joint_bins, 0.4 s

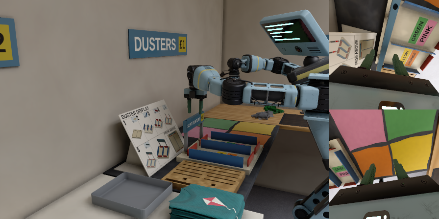R joints 134 46 -101 90 -77 93 -137, 543 -282 242, 0 1 -100, -1 -100 -1, 50. L joints 116 18 -77 60 84 -102 -48, 630 150 219, 0 -1 -100, -100 -1 0, 50. Torso joints 420. Base. Camera 79 1514 551, 46 -86 -21, -88 -47 -1

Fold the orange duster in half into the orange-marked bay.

121 125 127 137 124 119 142 115 131 126 127 159 139 124 201 117 128 128 128 128
